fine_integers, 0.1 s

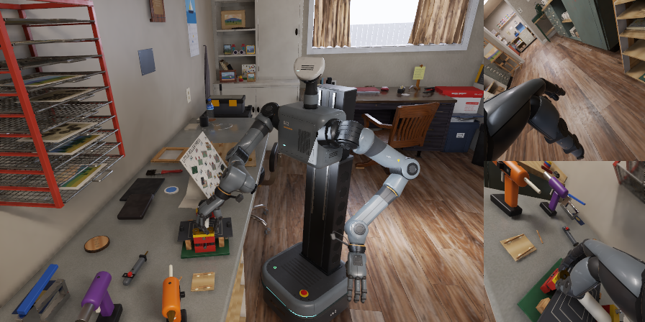R 633 66 865, 0 1 -100, 96 -28 0, 16, tips 17 30 124, 25 62 124, 6 64 124, -14 42 56. L 241 435 633, 0 -1 -100, -71 -70 1, 96, tips 17 13 122, 29 -106 123, 6 -107 125, -18 -107 121. Base. Camera 1057 925 1568, -51 -76 -41, -82 57 -4
63317,6644,86518,-25098,-18775,-161,1621,1656,2997,12353,2485,6176,12442,560,6360,12444,-1352,4235,5620,24148,43548,63330,28936,-12084,-5,9600,1691,1271,12194,2906,-10602,12347,560,-10694,12458,-1799,-10700,12100,0,0,0

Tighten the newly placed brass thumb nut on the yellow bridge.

63329,6460,86702,-27579,-14933,-172,124,2064,6035,11151,2395,4707,11896,560,4899,11791,-1352,4332,5621,24135,43479,63401,28946,-12090,5,9600,1691,1271,12194,2906,-10602,12347,560,-10693,12458,-1799,-10700,12100,-6,0,-2
